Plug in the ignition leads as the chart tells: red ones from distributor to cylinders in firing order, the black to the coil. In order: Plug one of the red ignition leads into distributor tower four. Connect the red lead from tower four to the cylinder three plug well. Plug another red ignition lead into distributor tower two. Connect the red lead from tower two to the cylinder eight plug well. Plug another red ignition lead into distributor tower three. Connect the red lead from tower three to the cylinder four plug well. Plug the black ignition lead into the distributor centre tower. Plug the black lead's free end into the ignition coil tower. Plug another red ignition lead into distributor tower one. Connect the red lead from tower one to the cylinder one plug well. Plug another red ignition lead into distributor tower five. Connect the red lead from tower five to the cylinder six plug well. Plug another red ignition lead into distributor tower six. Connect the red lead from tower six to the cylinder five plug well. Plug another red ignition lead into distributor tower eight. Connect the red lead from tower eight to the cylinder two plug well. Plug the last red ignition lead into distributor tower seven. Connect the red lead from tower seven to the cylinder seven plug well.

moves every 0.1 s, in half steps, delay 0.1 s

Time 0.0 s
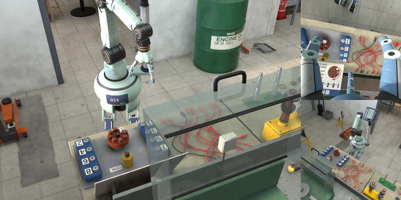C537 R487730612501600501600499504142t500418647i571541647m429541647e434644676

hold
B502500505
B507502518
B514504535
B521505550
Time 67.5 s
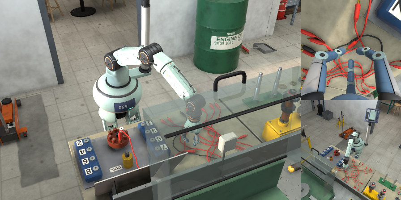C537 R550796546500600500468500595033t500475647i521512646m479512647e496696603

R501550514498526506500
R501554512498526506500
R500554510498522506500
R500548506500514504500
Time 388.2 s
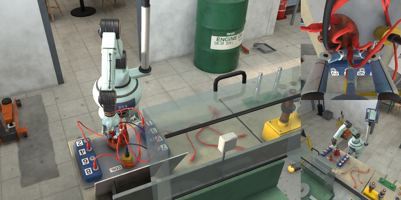C537 R444787550500600500486500401012t500483647i511507646m489506645e446662611

Rt500514493i485490490m512493492
Rt500513494i487491492m510494494
Ri486491492
Rt500515493i485490490m512493492
Rt500516492i483489489m514492491
R498500500
R498500502496500496500m513492491
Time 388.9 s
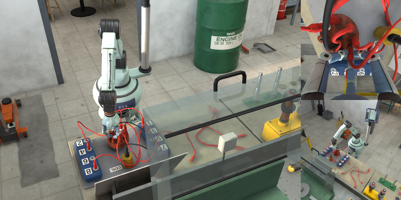C537 R444787550500600500486500401010t500484646i510507646m491505644e446662611

R496502506492500492500m513492492
R496506504t500515493i484490490m512493492
R498512502
R500518500i485490490
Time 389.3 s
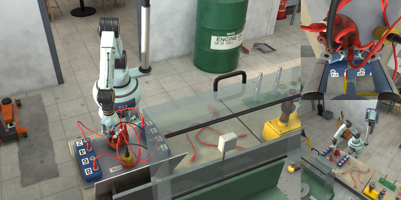C537 R443787550503600496486496401010t500485646i510507645m491505644e445661612

R500522500t500514493
R500526500
R500532500t500516493i483489490m513492492
R500534500t500518491i480487487m516490490
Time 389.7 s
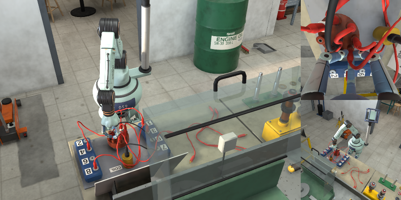C537 R443788550503600496486496401009t500485646i510508645m492506643e445662611

R500530502t500519490i478485485m518488488
Rt500520489i477485484m519488487
R500530502i477484483m519487486
Rt500521489i476483482m520486485
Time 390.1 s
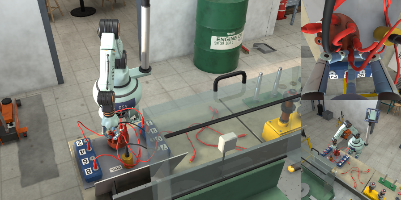C537 R443790550503600495486496401009t500486645i510509644m492507643e445663611

Rt500521488i475482481m521486484
Rt500522487i474482480m522485483
hold
Rt500523487i474481479m523485482
Ri473481479m523484482
hold
R500520500506500504500t500514492i483486487m514490490
R500510500508500508500t500495499i503498498m495501500
R500508500506500506500t500482502i517506502m481509504
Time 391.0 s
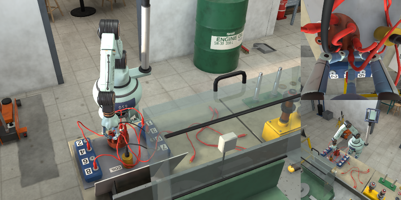C537 R443789550502600498486498401009t500486645i510509644m492507643e445663610

R500508502t500481502i520509503m478511504
R500504502t500483502i521510503
R500498502t500492501i516508501m491504501
R502496502t500493501i512506500m498501500
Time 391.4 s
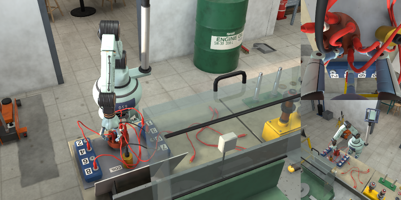C537 R443790550501600499486499401047t500470646i528516646m472516646e445664609

R502488504t500493501
R502464502i504503500
R502438502t500494501i502501501
R504406504t500495501i500500501
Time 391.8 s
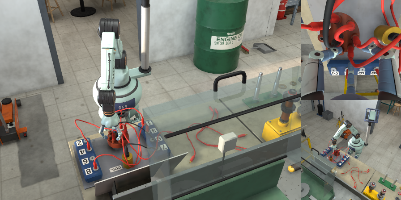C537 R443785550500600499486499401055t500466646i535520646m471517646e445662612

R508380504502502502500i498499501
R528378509502510502500t500500501i496498500
R553394516502520500500t500504500i496497500
R583434524502532500500i495497499
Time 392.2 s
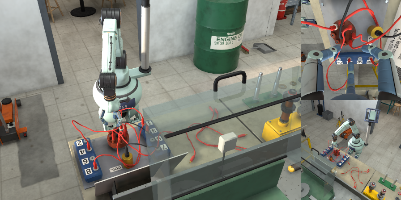C537 R447760552500600499481499402057t500463647i533519647m471517646e446654625

R608472531500542500500
R620498536500546498500
R622506536500546498500
R624510536500548498500
